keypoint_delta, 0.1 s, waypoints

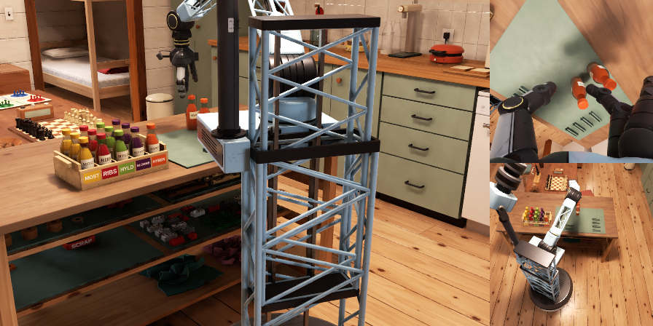R -246 457 2239, 1 100 7, 7 -7 100, 55, tips 0 -40 176, 30 124 157, 0 38 178, -30 124 158. Base. Camera 1464, 0 33 95, 100 0 0

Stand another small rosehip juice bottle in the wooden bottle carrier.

R520500584500501502500499502t500500500i500500500m500500500r500501499 B500500499
